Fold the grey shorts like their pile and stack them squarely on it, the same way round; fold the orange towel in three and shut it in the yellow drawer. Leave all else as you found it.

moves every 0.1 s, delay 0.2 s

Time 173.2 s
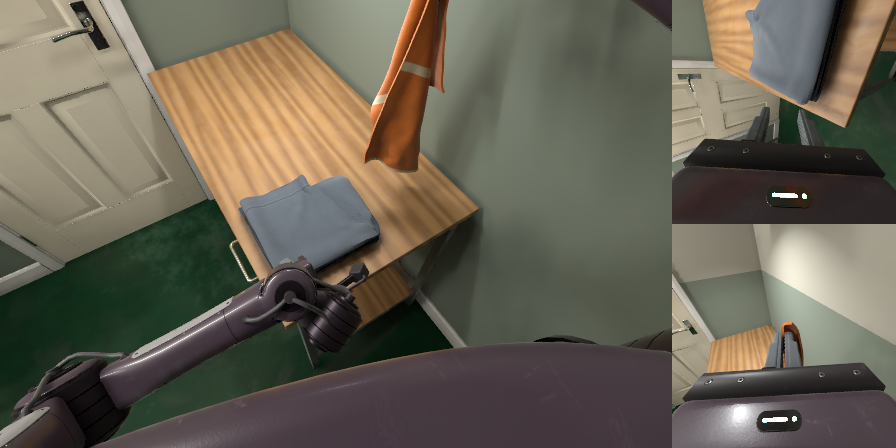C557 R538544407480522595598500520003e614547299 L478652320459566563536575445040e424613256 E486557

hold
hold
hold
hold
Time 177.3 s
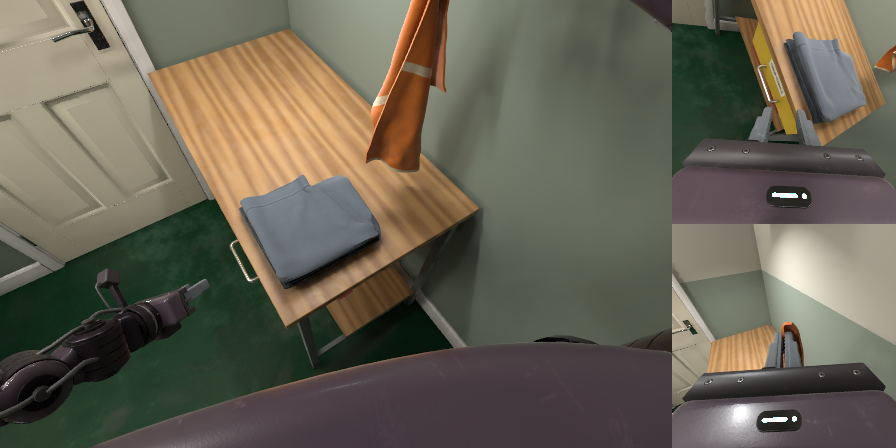C557 R539544407480522595598500520003e615547299 L431659315524567571590457510034e373563225 E486557

hold
L500499499
hold
L501499499
hold
L501500499
hold
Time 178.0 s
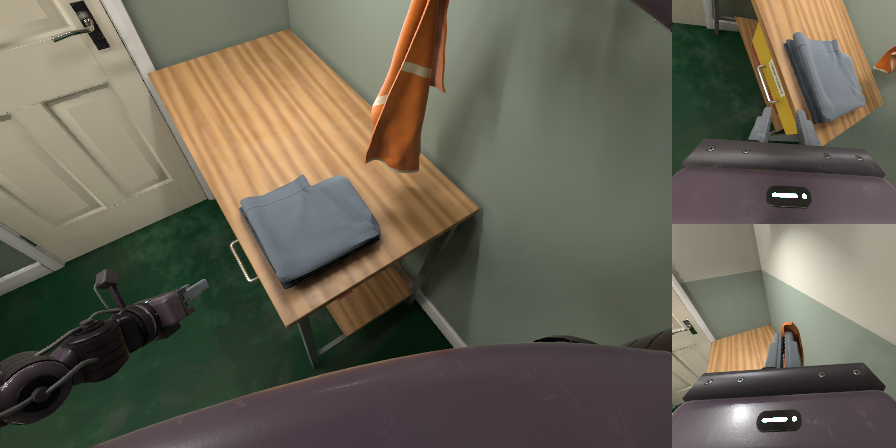C557 R539544407480522595598500520003e615548299 L431659315524566571590457509034e373563224 E486557

hold
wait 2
R500498498e498504503 L500502499e500502504
Re497507504 L500506499e500506504
Re496509505 L500510499e500511503
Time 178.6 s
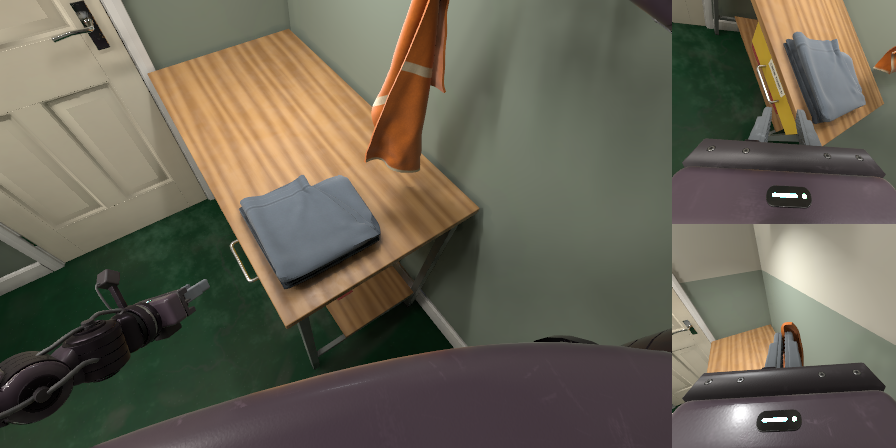C557 R539543407480522595598500520003e615547299 L431659315524566571590457509034e373563225 E486557

Re496510505 L501512499e500514502
Re495511506 L501514499e500516501
Re494512506 L500516499e500518501
Re494514507 L500518499e500520501
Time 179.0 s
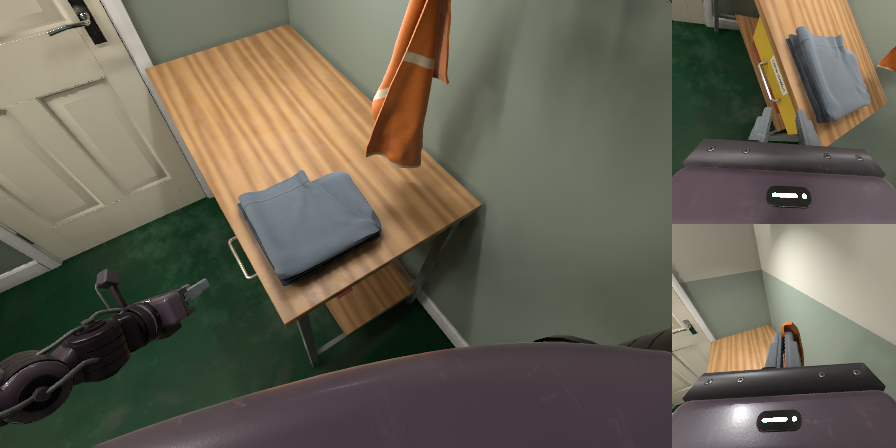C557 R539538407480522595598500520003e614546300 L431658315524566571590457509034e373561225 E486557

Re493514507 L500519499e500520501
Re493514507 L500519499e500520502
Re493514507 L500518499e500520501
Re493512507 L500517499e500519501
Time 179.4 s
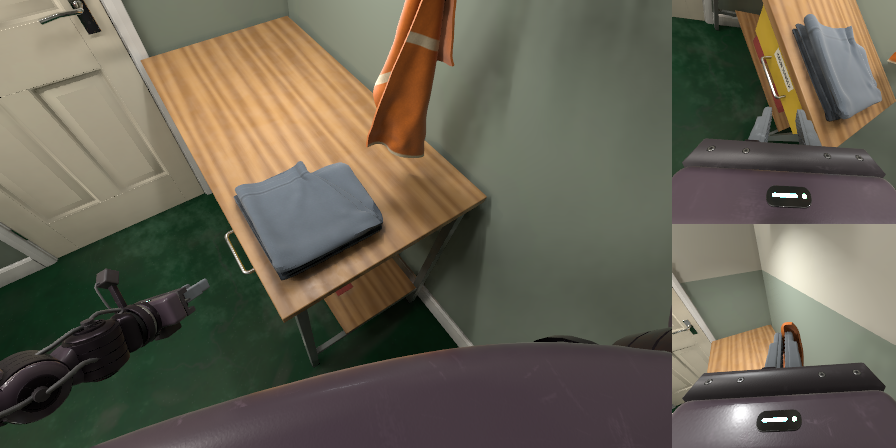C557 R539529407480522595598500520003e612542302 L431658315524566571590457509034e373561225 E486557

Re494511506 L500516499e501517502
Re495509505 L500514499e501515502
Re496507504 L500511499e500512502
Re496506503 L500508499e500510502
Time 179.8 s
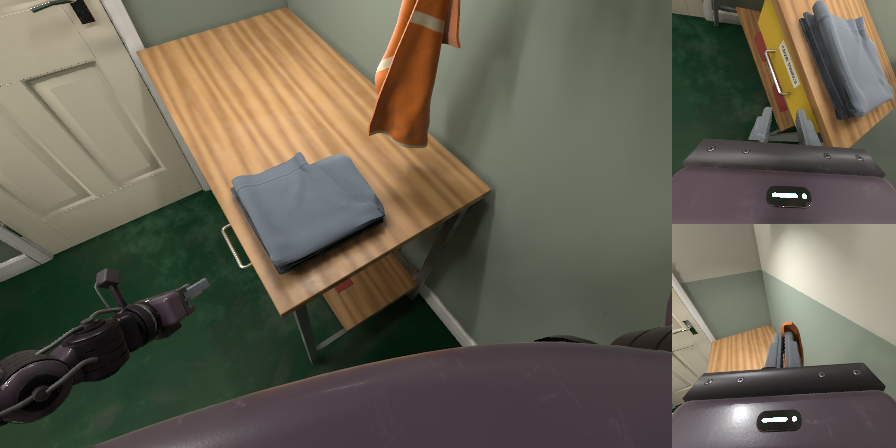C557 R539522407480522595598500520003e610541305 L431659315524566571590457509034e373562225 E486557

R500500499 L500504499e500505502
Le500502501
hold
hold
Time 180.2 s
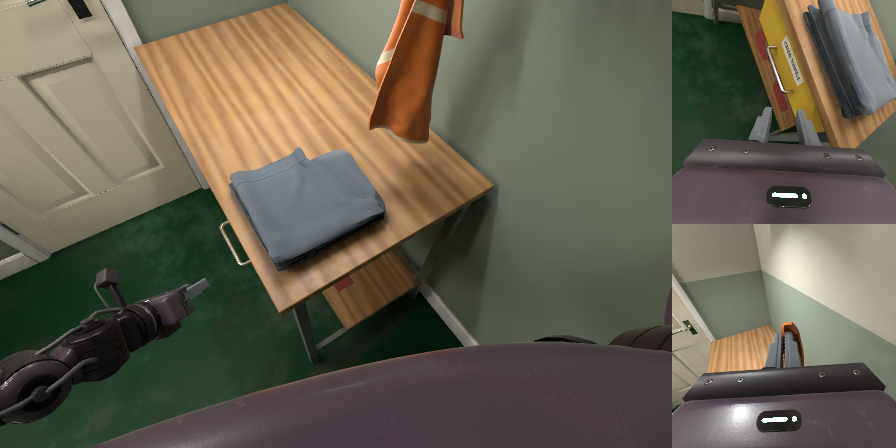C557 R539518407480522595598500520003e608540306 L431658315524566571590457509034e373562225 E486557

hold
hold
L498507505501497495500
L495514512501494490500
L495515515501494488500
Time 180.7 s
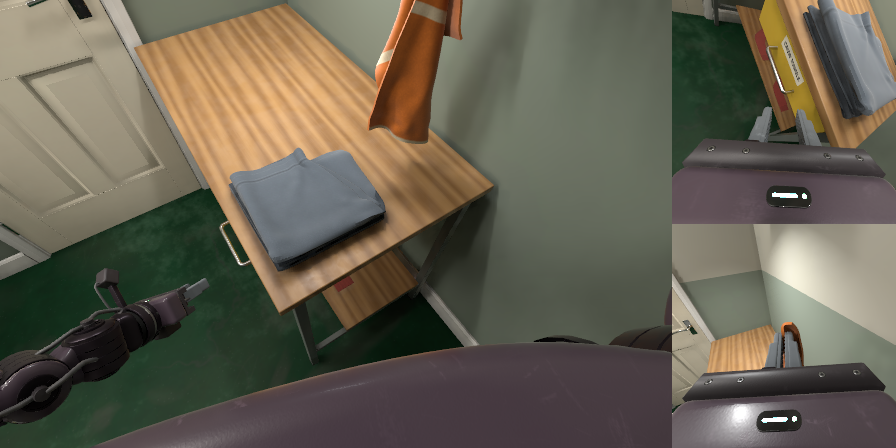C557 R538518407480522595598500520003e608540306 L431658315524566571590457509034e373562225 E486557

L495514515501494488500
L496514515502494488500
L497513514502494488500
L497512513501494489500
